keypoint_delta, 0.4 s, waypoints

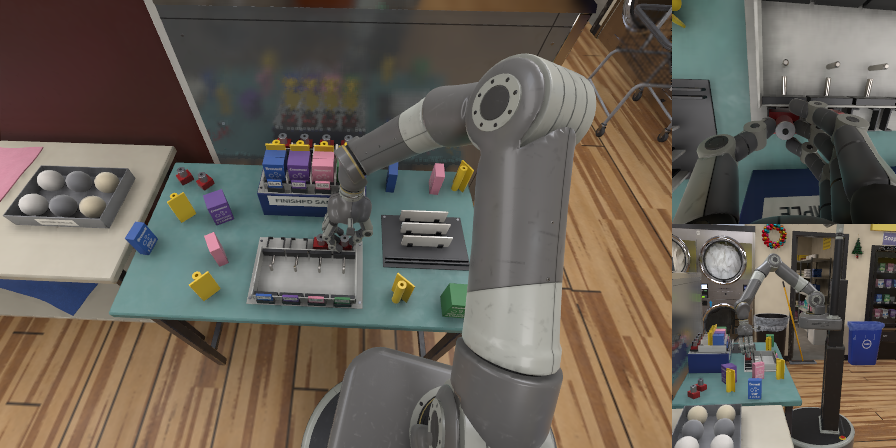R 26 793 486, -6 99 -13, -100 -6 7, 21, tips 0 -22 175, 30 15 176, 0 22 177, -30 14 176. Base. Head 15 56. Camera 1705, 0 83 56, 100 0 0

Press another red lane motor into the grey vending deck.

R500494501487499499517501497t500514496i500497499m500488499r500497499 B500500500
